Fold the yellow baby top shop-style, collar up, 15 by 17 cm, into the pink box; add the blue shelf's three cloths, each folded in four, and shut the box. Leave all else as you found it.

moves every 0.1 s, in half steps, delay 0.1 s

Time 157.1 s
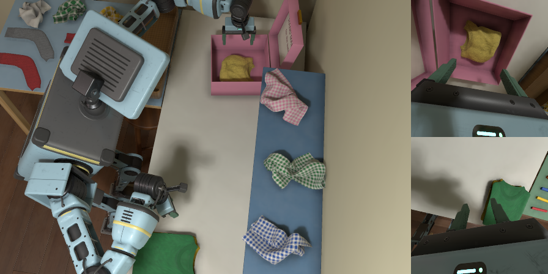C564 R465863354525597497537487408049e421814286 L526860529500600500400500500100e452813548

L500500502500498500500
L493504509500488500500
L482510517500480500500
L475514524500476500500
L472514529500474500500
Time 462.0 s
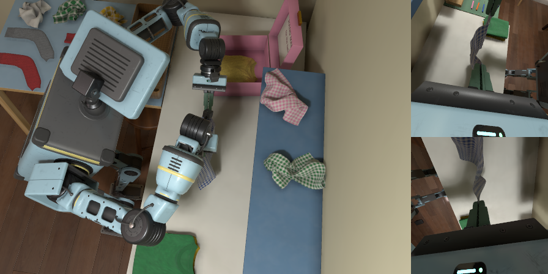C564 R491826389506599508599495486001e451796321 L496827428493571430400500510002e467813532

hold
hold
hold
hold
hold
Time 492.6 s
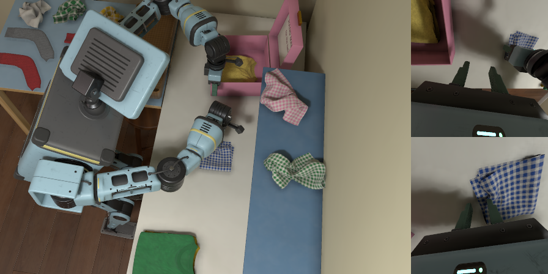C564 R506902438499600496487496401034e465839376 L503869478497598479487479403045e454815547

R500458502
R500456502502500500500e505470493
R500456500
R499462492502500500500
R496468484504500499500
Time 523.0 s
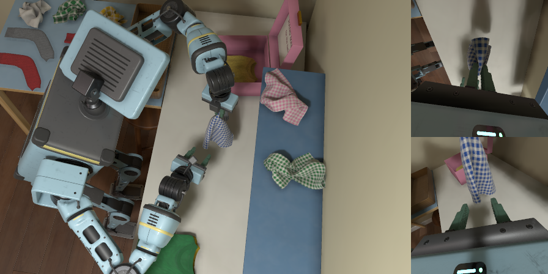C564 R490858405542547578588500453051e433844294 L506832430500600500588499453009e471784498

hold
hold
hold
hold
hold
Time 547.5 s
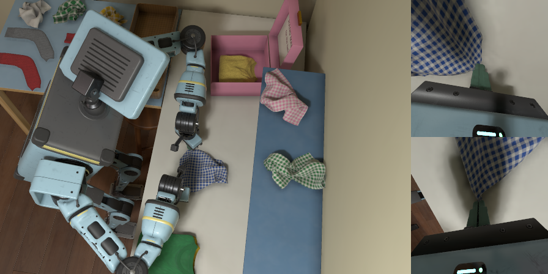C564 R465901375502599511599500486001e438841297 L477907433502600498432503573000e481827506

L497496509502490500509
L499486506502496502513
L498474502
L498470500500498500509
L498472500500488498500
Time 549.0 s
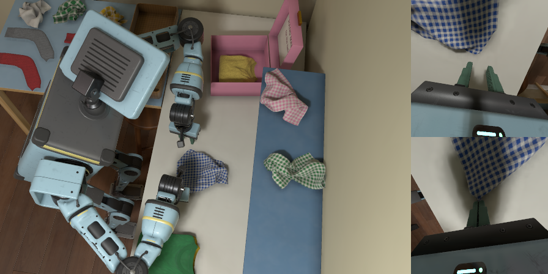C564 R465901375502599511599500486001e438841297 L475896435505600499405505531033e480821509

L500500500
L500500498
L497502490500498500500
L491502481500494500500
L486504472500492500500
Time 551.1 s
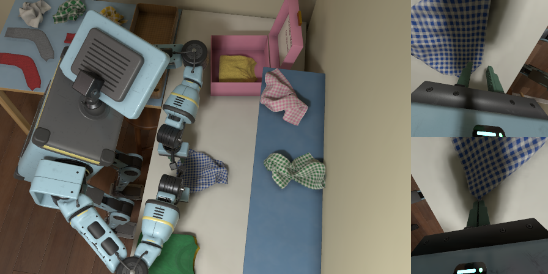C564 R465901375502599511599500486001e438841297 L465900414505600499401505513033e484826485

L501536492500500502500
L499532492500500502500
L499526494500500502500
L500514498
L500508500500500500497
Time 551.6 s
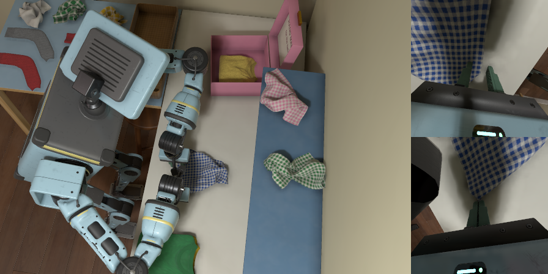C564 R465901375502599511599500486001e438841297 L465907412503600500401503513032e484831483

L502508500500500500500
L508506499500500500496
hold
L510506498500498498496
L510506498
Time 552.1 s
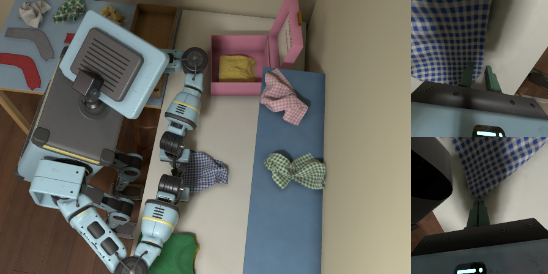C564 R465901375502599511599500486001e438841297 L465907412501600500401501514026e484831483

L510506498500500498495
L510506498
L508506501500500500496
L508506501
L506506501502500500496
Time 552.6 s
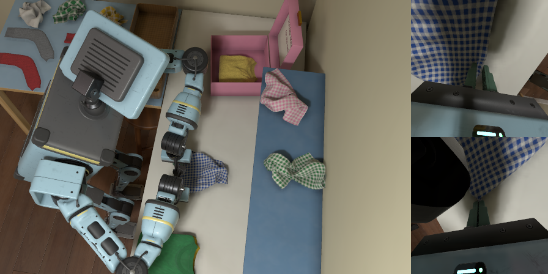C564 R465901375502599511599500486001e438841297 L467907412502600499401502514013e484831484

L506506501
L506506501500498500497
L506506501
hold
L504508501502500500495
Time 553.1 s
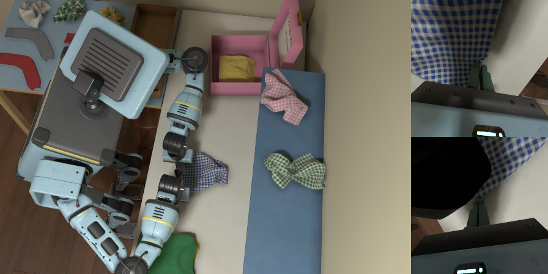C564 R465901375502599511599500486001e438841297 L468907412502600499401502513006e484831484

hold
L502508502500500500500
hold
hold
hold
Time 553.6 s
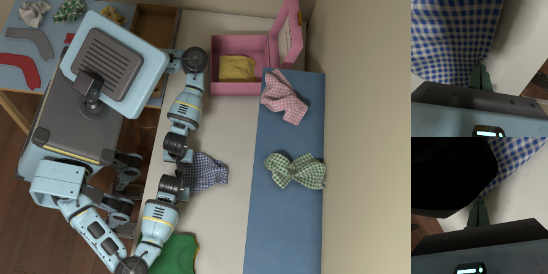C564 R465901375502599511599500486001e438841297 L468907412502600499401503513002e484831484

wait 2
R504488501500500498500 L505492503e500486502
R509476503499500496500 L509476505500500498500
R510468502499500496500 L511460504497500496500
R509466503499500496500 L511452504497500496500
R511460504499500496500 L513448504497500496500
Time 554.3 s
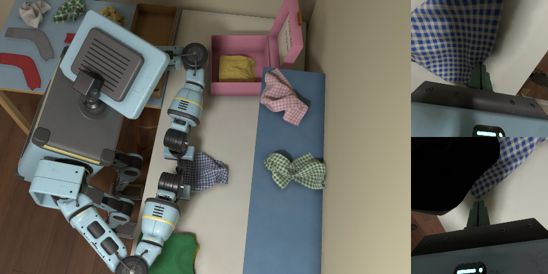C564 R467895375505599510599497487001e439838297 L470900412504600498401505513002e484826486

R513456506499500496500 L513446506498500498500
R515456506499500496500 L515444506498500498500
R517454507499500496500 L517444507498500498500
R519452507499500494500 L521444507497500496500e495464521
R524452509499500494500 L524446509497500494500e495462519
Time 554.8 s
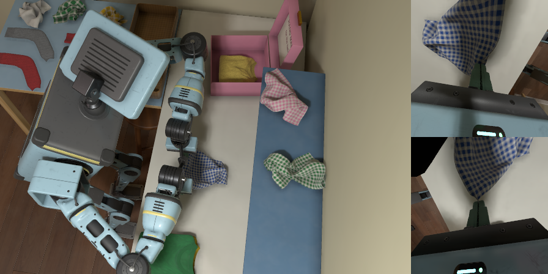C564 R471882377509599510599492487001e442832299 L475885414507600496401507513002e483817491

R528450510499500494500 L530444510497500494500
R532446511499500494500 L534442511497500494500
R538442512499500494500e517460520 L540438510497500494500
R540444512499500494500e517462522 L540440510499502496500
R542446512499500494500 L542442512499500494500
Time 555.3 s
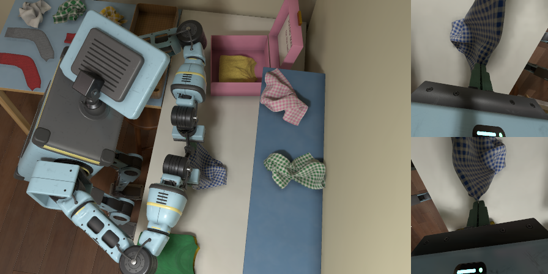C564 R480868380514599509598487487001e446824304 L485869417512599493402513513002e481808497

R542448512499500496500 L542448512497500494500
R542450512499500494500 L544448511497500494500
R543454514499500494500 L547452513497500494500
R545458513499500492500 L546454511497500492500
R548458511498502490500 L548458511499500492500
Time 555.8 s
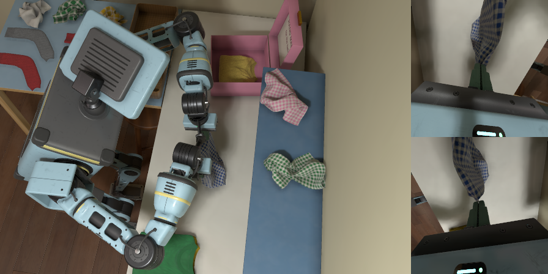C564 R491856383518598508598483487001e450819309 L495857420516598491402517513002e479805501

R552460512498500490500 L552458512498500490500
R555460514498500490500 L554458512497502490500e492484511
R555462514498500490500 L557460514497502490500e492484511
R555464514498500490500 L557462514497500490500e495488505
R557464514500500490500 L556462512497500490500e496490503
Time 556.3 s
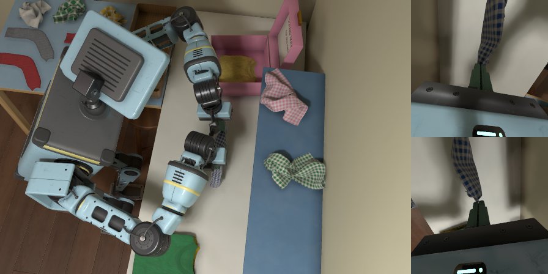C564 R507844387528596507596473487001e455812319 L511845424525596488404526513002e477801504

R554468512500500490500 L554466510498500490500
R548472511498500490500 L550470511498500490500
R544476509498500490500 L544474509497500490500
R536480509498500490500 L537478506497500490500
R527484506498502490500 L529482506497500490500
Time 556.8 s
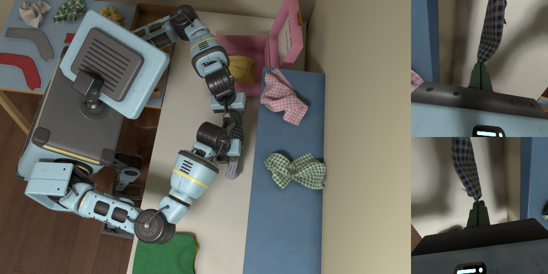C564 R519837390536593506593465488001e458809326 L524837427533593486407535512002e477799504

R514490502 L514490502
R504496499499500496500 L504496501499500496500
Re498492498
R500500500
hold
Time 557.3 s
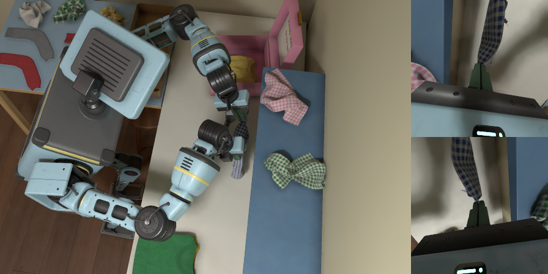C564 R521836390539592505592462488001e458808327 L526836427536592485408538513002e476799504

hold
hold
hold
hold
hold
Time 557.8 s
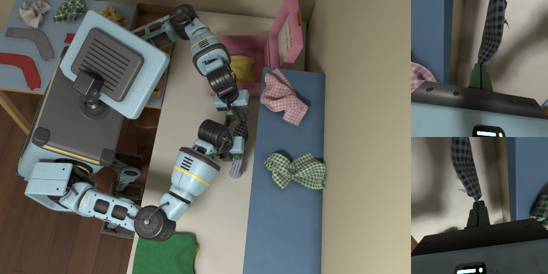C564 R521835390539592505592462488001e458807327 L526836427536592485408538512002e476799504

hold
hold
hold
hold
hold
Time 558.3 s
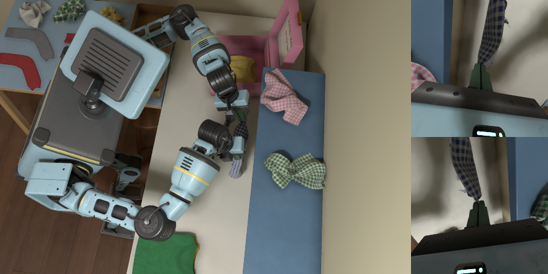C564 R521835390539592505592462488001e458807327 L526836427536592485408538512002e476799504

hold
hold
hold
hold
hold
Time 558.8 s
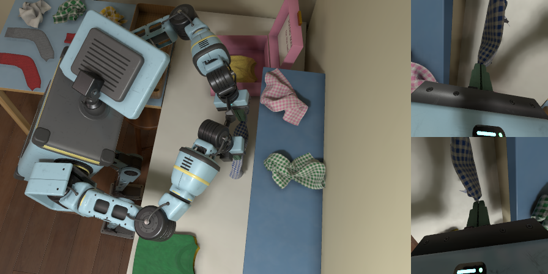C564 R521835390539592505592462488001e458807327 L526836427536592485408538512002e476799504

hold
hold
hold
hold
hold
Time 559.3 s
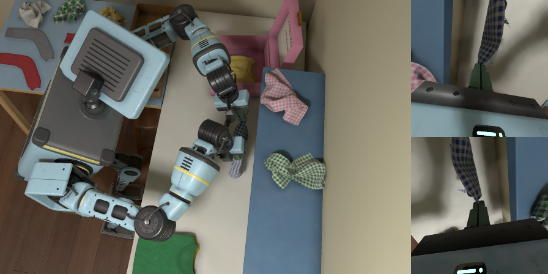C564 R521835390539592505592462488001e458807327 L526836427536592485408538512002e476799504

hold
hold
hold
hold
R500504498502494502500 L500504502
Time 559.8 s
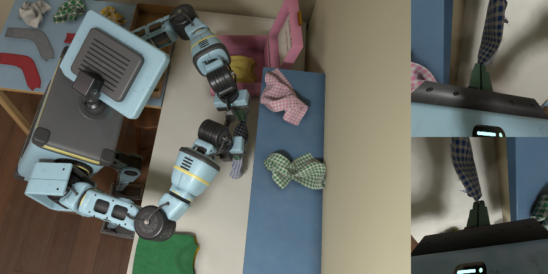C564 R521835390539592505592462488001e458807327 L526836427536592485408538512002e476799504

R502510498502488502500 L501510506
R501514496502484500500 L503514508
R501516496502484500500 L503516508
R501516494502484500500 L501518506
R501518494502484502500 L501518508
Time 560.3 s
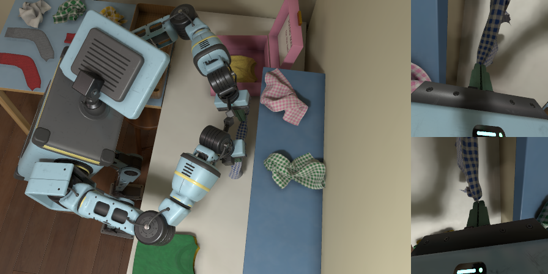C564 R522839389537592512593463500001e457811323 L527839429536592485408538512002e477801506

R499516494502484502500 L503516510
R501516496502484500500 L503516508
R501512496502484500500 L503514506e499502506
R499508496500486500500 L503510506e498496502
R499504496500492500500
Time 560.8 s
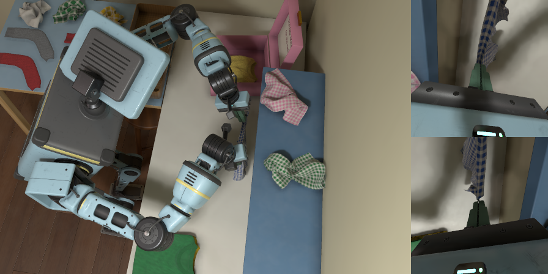C564 R522843388534592519592463513001e457814321 L527843430536592484408538513002e477803508

hold
hold
L501500504
hold
hold
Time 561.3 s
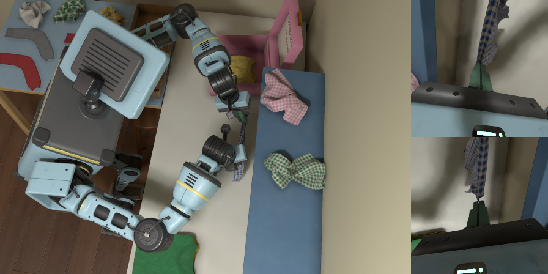C564 R522843388534592520592463514001e457815320 L527843430536592484408538513002e476803508

hold
hold
hold
hold
hold
